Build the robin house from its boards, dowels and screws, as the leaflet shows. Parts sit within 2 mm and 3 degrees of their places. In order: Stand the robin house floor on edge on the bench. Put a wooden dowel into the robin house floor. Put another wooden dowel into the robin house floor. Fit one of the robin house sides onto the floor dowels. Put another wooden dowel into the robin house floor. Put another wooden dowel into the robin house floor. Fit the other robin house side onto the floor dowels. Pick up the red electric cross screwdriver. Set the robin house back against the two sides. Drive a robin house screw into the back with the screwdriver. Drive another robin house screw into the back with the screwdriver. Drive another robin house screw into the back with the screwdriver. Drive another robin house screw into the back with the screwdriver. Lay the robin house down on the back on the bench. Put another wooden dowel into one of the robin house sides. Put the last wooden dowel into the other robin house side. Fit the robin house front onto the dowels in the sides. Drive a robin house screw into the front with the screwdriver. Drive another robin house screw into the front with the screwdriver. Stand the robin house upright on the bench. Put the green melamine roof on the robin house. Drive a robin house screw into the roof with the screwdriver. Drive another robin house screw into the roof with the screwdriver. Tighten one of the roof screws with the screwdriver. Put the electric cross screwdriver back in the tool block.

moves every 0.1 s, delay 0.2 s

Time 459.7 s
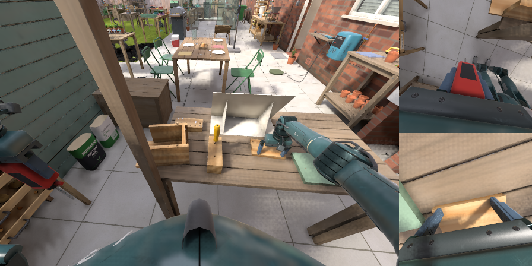C544 R590653370500600501401500513110e582573300 L398580297501600500600499501042e363541232 E500544

R492518477499491500500
R498519479498487500500
R501519483498484500500
R502519484498483500500
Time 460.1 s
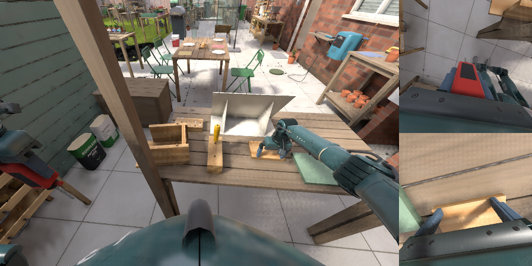C544 R587653365500600503400500504110e592575293 L398580297501600500600499501042e363541232 E500544

R504520485498482500500
R505520486498480500500
R505520487498480500500
R504520488498480500500
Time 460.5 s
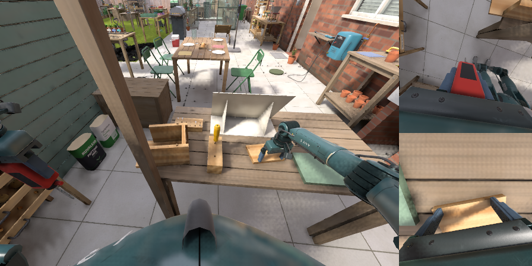C544 R588653362500600503402500480110e597576290 L398580297501600500600499501042e363541232 E500544

R504520490498479500500
R504521491498480500500
R505521491498480499500
R506521491498479499500
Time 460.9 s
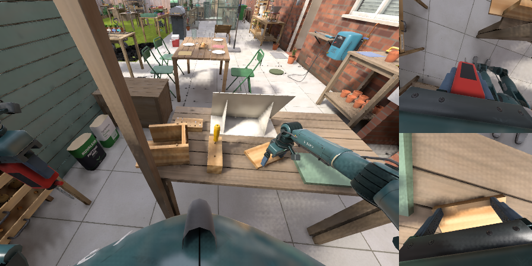C544 R589653360499600503411500454110e600575288 L398580297501600500600499501042e363541232 E500544

R505520494499479500500
R506520491498480499500
R506521492499480499500
R503521496499480499500
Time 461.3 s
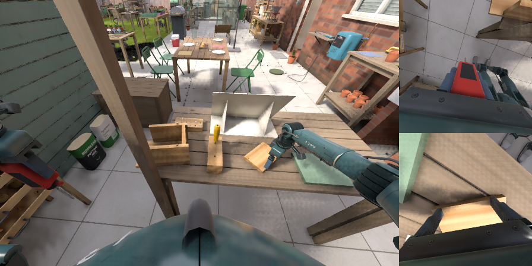C544 R590653359499600502427500432110e601575288 L398580297501600500600499501042e363541232 E500544

R505520494498479498500
R503520495499479499500
R503520495499480499500
R501520496500480500500
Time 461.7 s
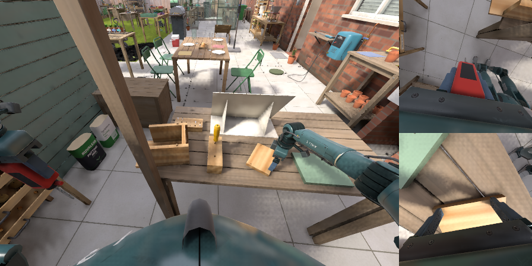C544 R591653358499600501448500414110e601574288 L398580297501600500600499501042e363541232 E500544

R503521495500480499500
R501520496500480499500
R499520497500479500500
R502521497500479499500
